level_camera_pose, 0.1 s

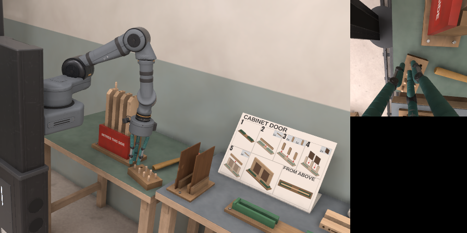R -91 706 1308, -8 100 -1, -15 0 99, 22. Base. Camera 1503, 4 34 94, 99 -12 0
R477676577492600499485500599022 B500500500

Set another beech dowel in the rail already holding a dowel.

R478677578495600500485500599022
